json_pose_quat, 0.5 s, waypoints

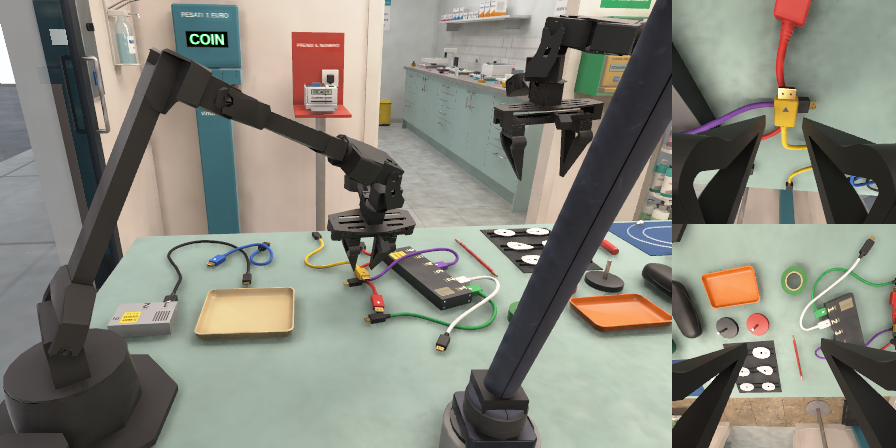R 323 -161 237, 3 -8 -100, -4 100 -8, 66. L 379 110 42, 28 13 -95, -29 96 4, 33. Camera -354 178 426, 92 -2 -38, -2 -100 1
{"right": {"position": [0.323, -0.161, 0.237], "rotation": [0.015, -0.019, 0.999, -0.042], "gripper": 0.066}, "left": {"position": [0.379, 0.110, 0.042], "rotation": [0.149, -0.140, 0.978, 0.044], "gripper": 0.033}}

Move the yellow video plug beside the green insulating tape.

{"left": {"position": [0.379, 0.111, 0.029], "rotation": [0.148, -0.142, 0.978, 0.044]}}
